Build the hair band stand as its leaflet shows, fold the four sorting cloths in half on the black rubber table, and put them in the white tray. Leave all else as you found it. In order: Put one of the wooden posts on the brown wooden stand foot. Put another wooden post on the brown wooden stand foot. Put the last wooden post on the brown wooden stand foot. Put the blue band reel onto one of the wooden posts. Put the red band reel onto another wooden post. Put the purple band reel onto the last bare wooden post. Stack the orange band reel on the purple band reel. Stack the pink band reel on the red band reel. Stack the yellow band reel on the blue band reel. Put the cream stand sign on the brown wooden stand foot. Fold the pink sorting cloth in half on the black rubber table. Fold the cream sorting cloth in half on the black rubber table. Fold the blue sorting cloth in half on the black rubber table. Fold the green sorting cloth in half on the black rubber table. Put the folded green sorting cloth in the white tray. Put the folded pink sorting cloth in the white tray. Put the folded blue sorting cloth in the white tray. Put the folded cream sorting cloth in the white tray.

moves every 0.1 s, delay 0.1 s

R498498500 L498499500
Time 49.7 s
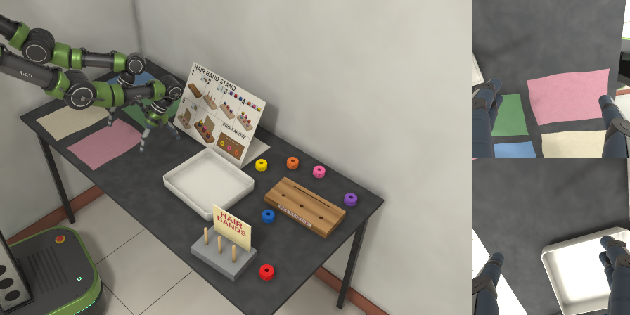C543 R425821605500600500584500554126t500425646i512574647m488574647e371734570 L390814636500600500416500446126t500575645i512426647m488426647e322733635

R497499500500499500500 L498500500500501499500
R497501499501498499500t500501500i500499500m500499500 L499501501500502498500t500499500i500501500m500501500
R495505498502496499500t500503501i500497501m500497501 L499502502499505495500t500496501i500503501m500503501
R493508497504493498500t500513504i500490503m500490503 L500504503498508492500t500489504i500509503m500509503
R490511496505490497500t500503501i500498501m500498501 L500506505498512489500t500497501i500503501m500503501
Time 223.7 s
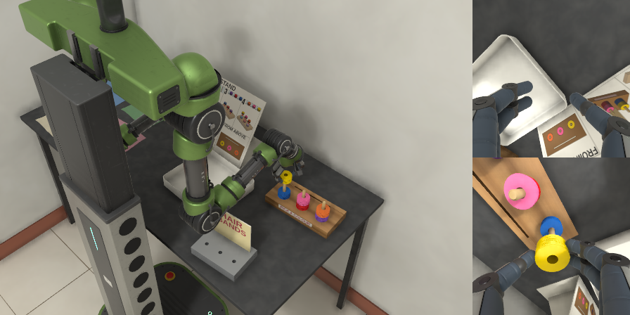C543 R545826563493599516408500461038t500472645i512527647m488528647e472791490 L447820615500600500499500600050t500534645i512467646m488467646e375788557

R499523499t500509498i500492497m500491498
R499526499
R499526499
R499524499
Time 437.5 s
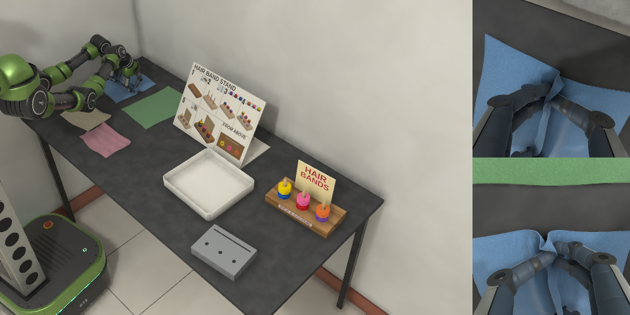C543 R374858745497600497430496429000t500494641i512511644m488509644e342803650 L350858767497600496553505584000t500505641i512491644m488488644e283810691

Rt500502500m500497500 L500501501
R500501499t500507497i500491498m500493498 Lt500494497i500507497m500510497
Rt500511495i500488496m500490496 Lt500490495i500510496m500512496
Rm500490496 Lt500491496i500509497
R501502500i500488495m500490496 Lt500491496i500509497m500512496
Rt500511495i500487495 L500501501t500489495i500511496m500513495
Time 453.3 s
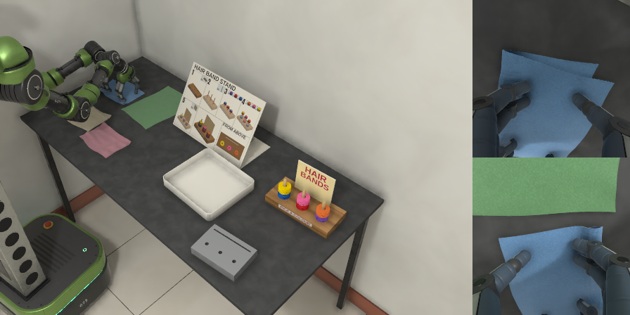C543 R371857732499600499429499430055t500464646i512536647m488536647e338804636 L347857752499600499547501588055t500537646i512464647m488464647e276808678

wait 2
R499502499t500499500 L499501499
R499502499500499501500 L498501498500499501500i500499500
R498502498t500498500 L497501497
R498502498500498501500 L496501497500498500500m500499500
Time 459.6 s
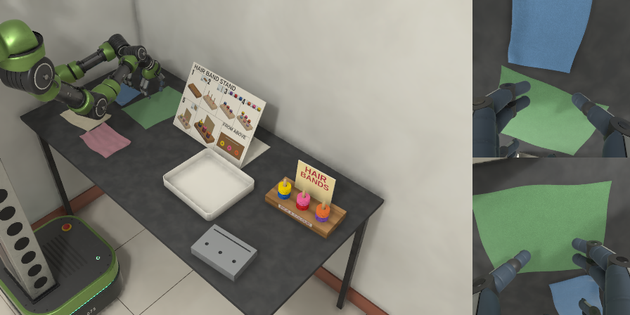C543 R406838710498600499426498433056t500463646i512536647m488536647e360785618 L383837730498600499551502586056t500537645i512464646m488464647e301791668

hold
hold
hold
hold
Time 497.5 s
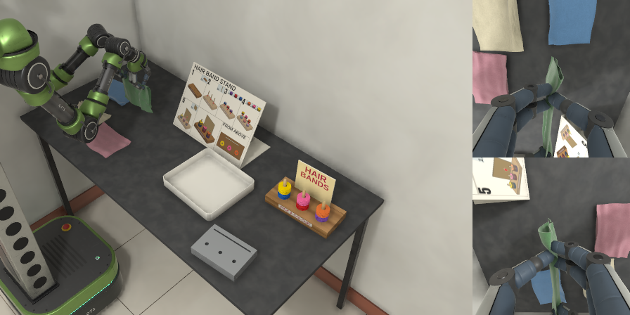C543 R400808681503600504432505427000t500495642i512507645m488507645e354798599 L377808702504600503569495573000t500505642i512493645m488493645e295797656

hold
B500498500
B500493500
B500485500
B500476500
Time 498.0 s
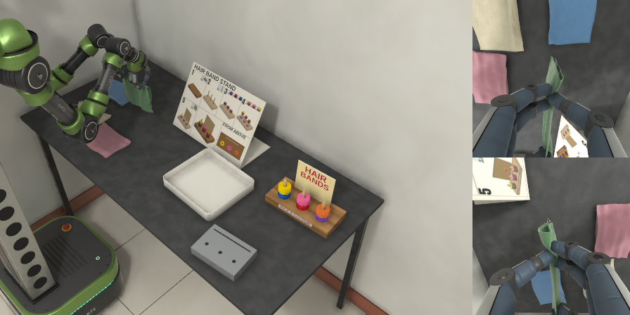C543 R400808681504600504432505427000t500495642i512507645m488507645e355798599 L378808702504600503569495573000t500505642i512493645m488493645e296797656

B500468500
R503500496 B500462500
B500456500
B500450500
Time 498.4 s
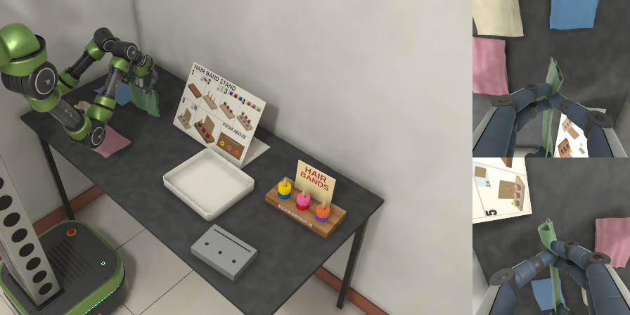C543 R409808672503600504432505427000t500495642i512507645m488507645e364798590 L387808693504600503569495573000t500505642i512493645m488493645e305797647

B500444501
B500440501
B500436500
B500433500
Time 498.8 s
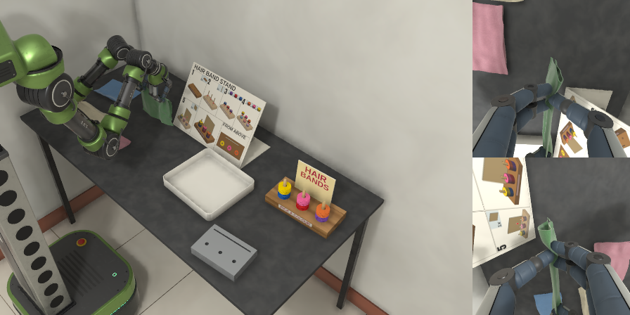C543 R426808657504600504432505427000t500495642i512507645m488507645e381798574 L403808677504600503568495573000t500505642i512493645m488493645e322797631

B500430500
B500429500
B500429500
B500429500
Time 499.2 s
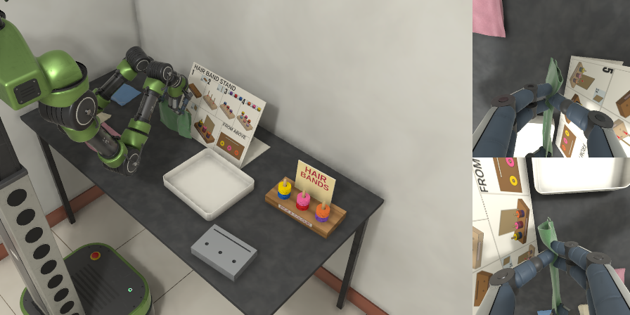C543 R448808636503600504432505427000t500495642i512507645m488507645e403798554 L425808657504600503568495573000t500505642i512493645m488493645e344797611

B500430500
B500432500
B500435500
B500439500
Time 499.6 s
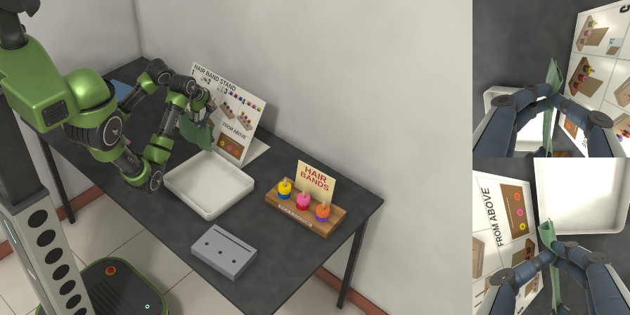C543 R470808615503600504432505427000t500495642i512507645m488507645e424798533 L447808636503600504568495573000t500505642i512493645m488493645e365797590

B500444500
B500449501
B501454501
B501461500
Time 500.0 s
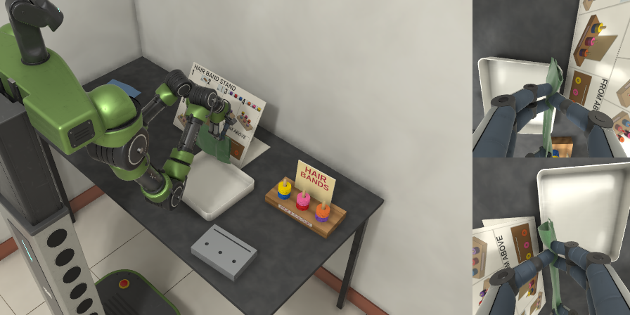C543 R488808598503600504432505427000t500495642i512507645m488507645e442798516 L465808619503600504568495573000t500505642i512493645m488493645e383797573

B500468500
B499475500
B500482500
B500490500
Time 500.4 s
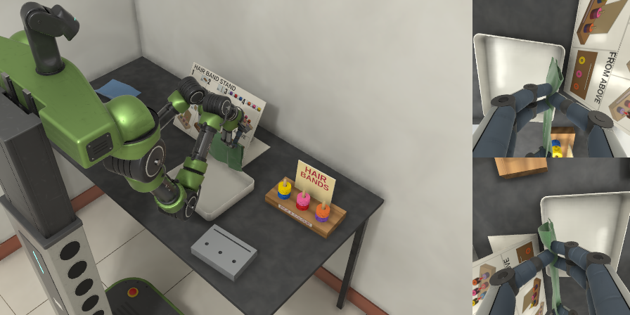C543 R498808588503600504432505427000t500495642i512507645m488507645e453798506 L476808609503600504568495573000t500505642i512493645m488493645e394797563

hold
hold
hold
hold
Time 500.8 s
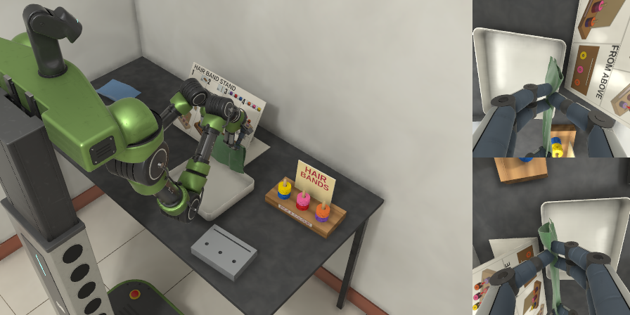C543 R500808587503600504432505427000t500495642i512507645m488507645e455798505 L477808608503600504568495573000t500505642i512493645m488493645e395797562

hold
hold
hold
R499499500
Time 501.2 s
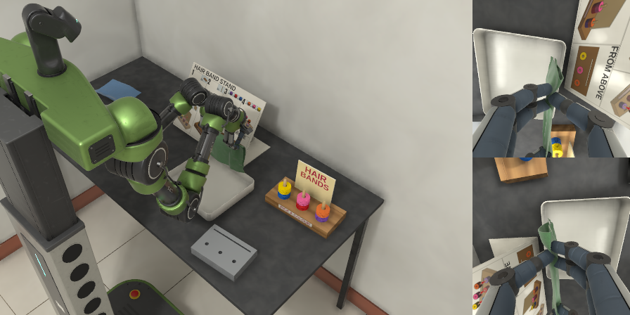C543 R500808587503600504432505427000t500495642i512507645m488507645e455798505 L477808608504600503568495573000t500505642i512493645m488493645e395797562

hold
hold
hold
hold
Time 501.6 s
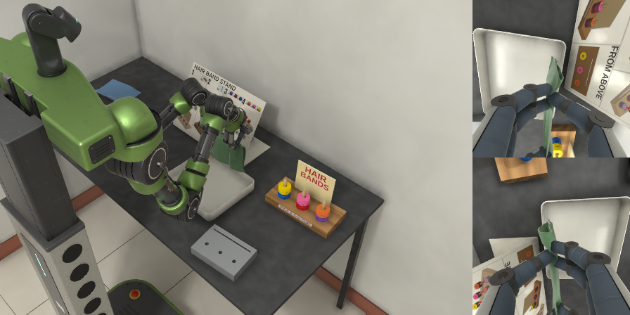C543 R500808587503600504432505427000t500495642i512507645m488507645e455798505 L477808608504600503568495573000t500505642i512493645m488493645e395797562

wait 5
R499503499 L499503500
R499508500 L499508501
R499518501501501499500 L499518503501501499500
R498527503501502499500 L499526505501502499500
R498532502501503499500 L499532505502503499500
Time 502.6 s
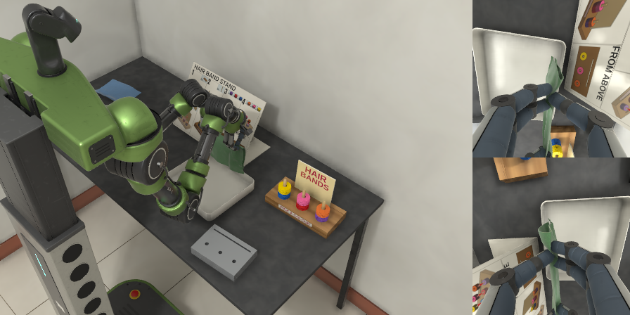C543 R499810587504600504432505427000t500495642i512507645m488507645e454798504 L477810608504600504568495573000t500505642i512493645m488493645e394797561

R496534501501503499500 L498533504
R495531498503502497500 L496531500503502498500
R493528495504501496500 L493528496504501496500
R491524491505500495500 L491524492505500495500
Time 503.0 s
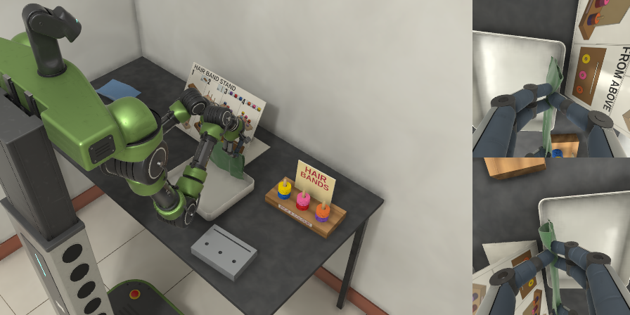C543 R499820588505600505430507429000t500495642i512507645m488507645e452800500 L477820610505600505570493571000t500505642i512493645m488493645e390799560

R490521488505500495500 L489520489505500495500
R487519486505500495500 L487519487505500495500
R486518484504500496500 L485518485504500495500
R484517482504500496500 L483517483504500496500
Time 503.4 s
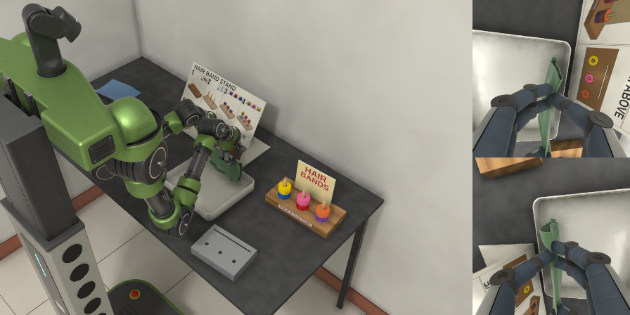C543 R496827586510599510430514430000t500495642i512507645m488507645e447803492 L474827607510599510570486570000t500505642i512493645m488493645e382803555

R483516481504500496500 L482516482504500496500
R483515481504500496500 L482515481504500496500
R483514481504500496500 L482514482505500496500
R483515481504500496500 L483514482504500496500
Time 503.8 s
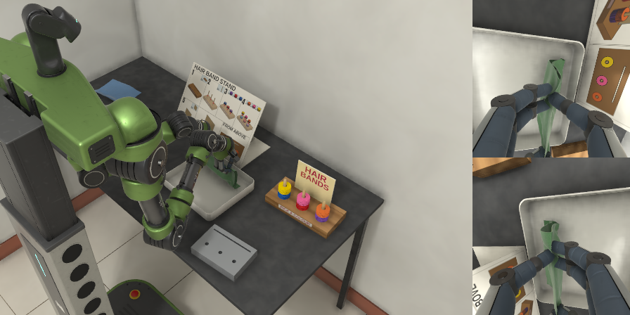C543 R491833580514598515431520431000t500495642i512507645m488507645e443805482 L469833602514598514569480569000t500505642i512493645m488493645e372805550

R483515481504500496500 L483515482504500496500
R483516482504500496500 L483515482503500496500
R484515482 L483516482503500497500
R485516482502500498500 L484516483
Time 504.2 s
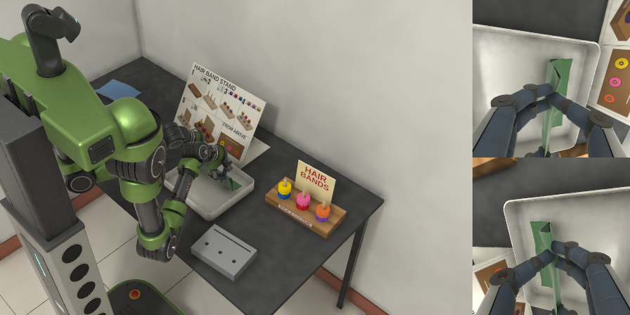C543 R486838575518597519432526432000t500495642i512507645m488507645e439806472 L464837597518597519568474569000t500505642i512493645m488493645e363806546

R485516483 L484517484
R485517483501500499500 L485517484501500499500
R485517483 L485517484
R485518483501500499500 L484517484501500499500
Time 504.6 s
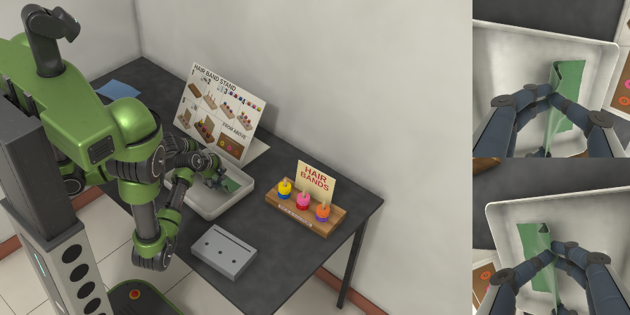C543 R482843570520596520432528432000t500495642i512507645m488507645e437806464 L460843592520596520568471568000t500505642i512493645m488493645e355806543

R485518483501500499500 L484517484
R485518483501500499500 L484517484501500499500
R485517484501500499500 L485517484
R488514486 L488514487501500499500
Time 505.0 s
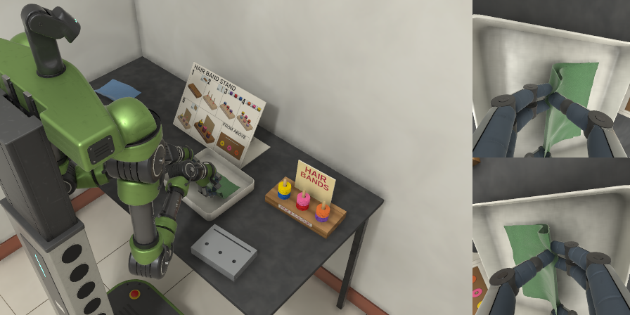C543 R477848565521595522433530432000t500495642i512507645m488507645e436806457 L455848587521595521567470568000t500505642i512493645m488493645e348806542

R491510490 L490510490
L494506494
hold
R499501498
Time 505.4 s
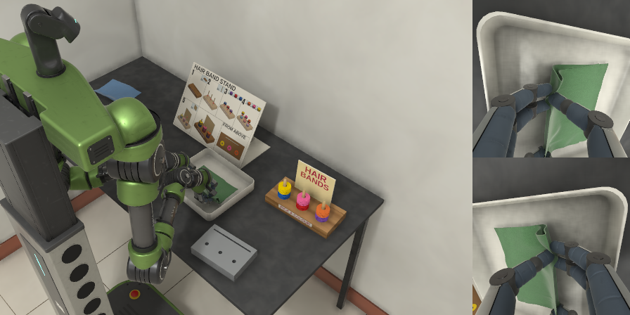C543 R474852562521595522433531433000t500495642i512507645m488507645e435805453 L452852583522595522567469567000t500505642i512493645m488493645e344805541

hold
hold
hold
R498501498501500499500 L498501499501500499500
R497502497501500498500 L497502498
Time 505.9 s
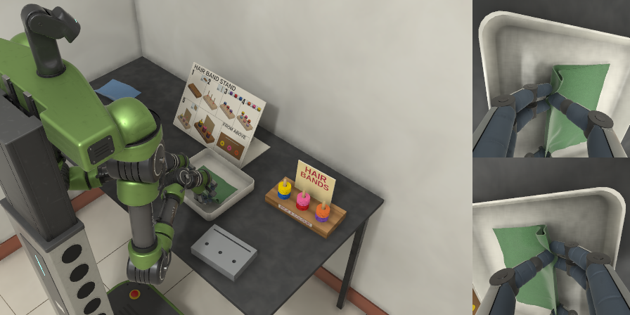C543 R474852561521595522433531433000t500495642i512507645m488507645e435805452 L452852583522595522567469567000t500505642i512493645m488493645e344805541

R496503496502500497500 L495503497502500498500
R495503496503500497500t500510495i500491496m500491496 L495503496503501497500t500490495i500510496m500509496
R495502496t500507497i500493497m500493497 L495502496502501498500t500492497i500508497m500507497
R496500495500500500500t500506498i500494498m500494498 L495501496500500500500t500493497i500507497m500506497
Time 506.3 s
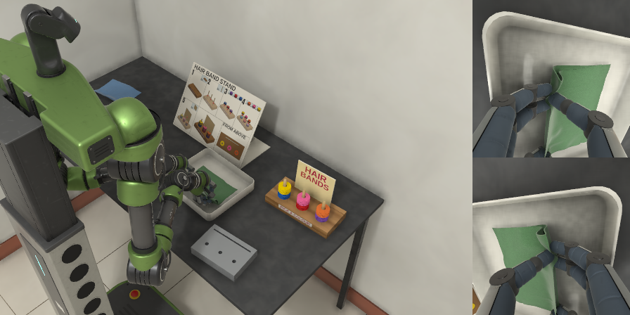C543 R473853561524594524434533433000t500495642i512507645m488507645e435805451 L451853583524594524567467567000t500505642i512493645m488493645e342805541

R496498496498500501500t500503499i500497499m500497499 L495498496498500502500t500496499i500504499m500504499
R496496496497500502500t500495502i500503501m500503501 L495496496497500503500t500505501i500498500m500497500
R496495496497500503500t500490503i500507501m500506501 L496494497497500503500t500510503i500493502m500493502
R497494496497500503500t500489503i500508501m500507501 L497494497497500503500t500511503m500493502
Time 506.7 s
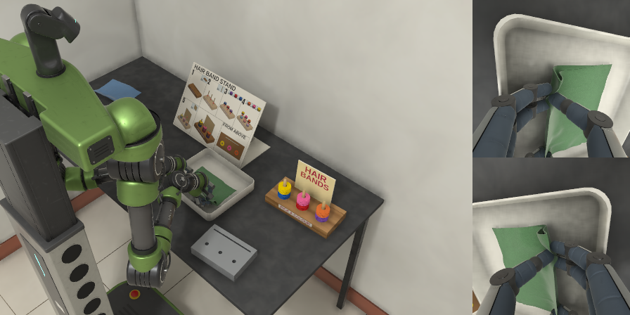C543 R472853560523594523433533433000t500495643i512507645m488508645e435805450 L450853581523595523567468567000t500506643i512492645m488492645e340805541

R497494497497500504500t500490502i500508501m500507501 L497494497497500503500t500510502i500492501m500492501
R497493498497500503500t500495501 L497494496497500503500t500505501
R497493497497500503500t500495500i500505500m500505500 L497493497497500503500t500505500i500494500m500495500
R497493497497500503500m500504500 L497492497497500503500i500495500m500495500
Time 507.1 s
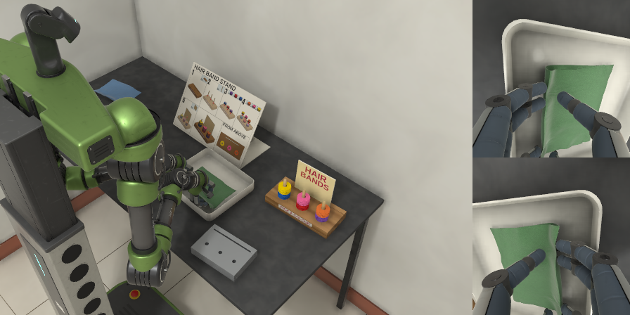C543 R471851559520596520432528432016t500483646i512516647m488516647e435805450 L449852581520596520568472568015t500517646i512485646m488485646e341805541

R497492497497500504500t500495500i500505500m500505500 L498492497497500504500t500504500i500493500m500494500
R498491499496500504500 L499491498496500504500t500503500i500494500
R500490500496500504500t500495500i500505500m500505500 L500490500496500504500t500505500i500492500m500494500
R502489502495500504500 L502489502495500504500i500492500
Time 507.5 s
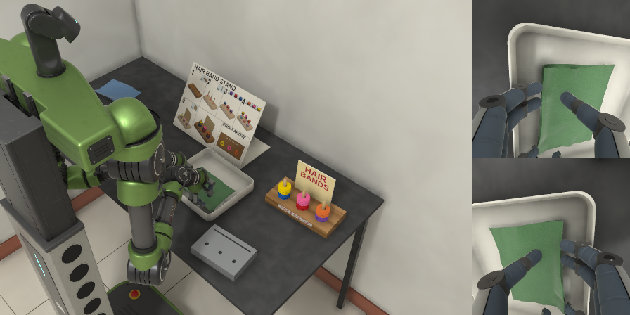C543 R470849558516597517431523431025t500478646i512521647m488520647e435805452 L448849580516597516569477569025t500522646i512479646m488479646e343805541

R505487504495500505500t500495500i500505500m500505500 L504487505495500505500t500505500i500495500m500495500
R507484507494500505500 L506484507495500506500t500504500m500496500
R509484510494500506500t500495500i500505500m500505500 L509484510495500506500t500505500i500498500m500495500
R511485513495500506500 L512486513495500505500t500505500i500497500m500496500
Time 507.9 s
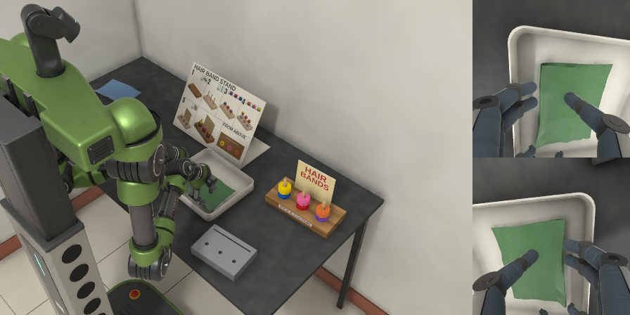C543 R471846559511599511430516430035t500473646i512525647m488525647e436806457 L449846581511599511570484570037t500527646i512472646m488474646e348806542

R515489516495500505500t500495500i500505500m500506500 L515489516495500505500t500505500i500496500m500495500
R517493519495500505500m500504500 L517492519495500505500t500504500
R519495520495500504500t500495500i500506500m500506500 L519494520495500505500t500505500i500495500m500495500
R519496521496500504500i500504500m500503500 L519496521495500504500
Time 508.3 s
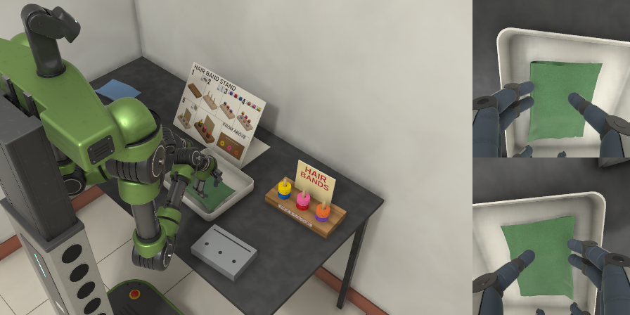C543 R475842564505600505430508429045t500468646i512530647m488531647e438806467 L453842585505600505571492570046t500532646i512469646m488469646e358806544

R517497518496500504500t500496500i500505500m500504500 L517497518496500503500t500504500i500496500m500496500
R513497514t500497500i500503500 L513497514497500503500t500502500
R508498508 L508498509
R504498504
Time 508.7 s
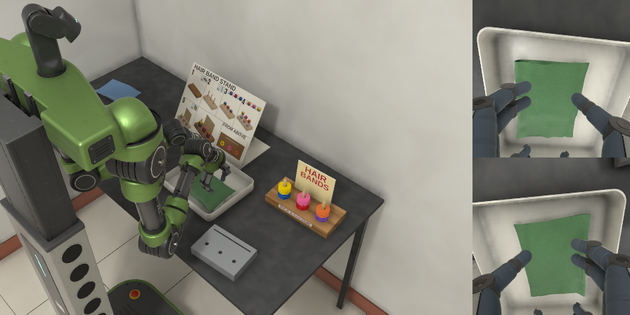C543 R481841570501600501429501429054t500464646i512535647m488535647e441806477 L459841591501600501571499571054t500537646i512465646m488465646e368806548

hold
R500499500500500500500
hold
hold
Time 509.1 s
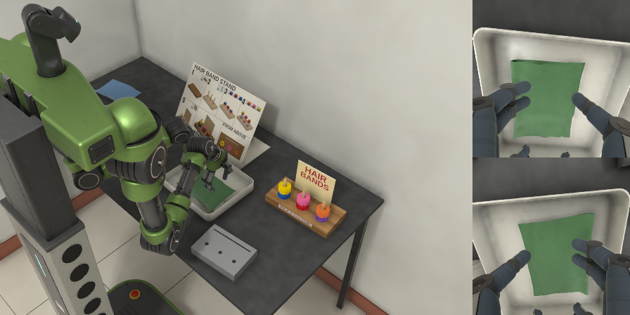C543 R482841571500600500429500429055t500463646i512536647m488535647e442806479 L460841593500600500571500571055t500537646i512464646m488464646e370806549

hold
R499503499 L499503499
R498508498 L498508498
R496517496499500501500 L497517496
R495524495 L496524495499500501500
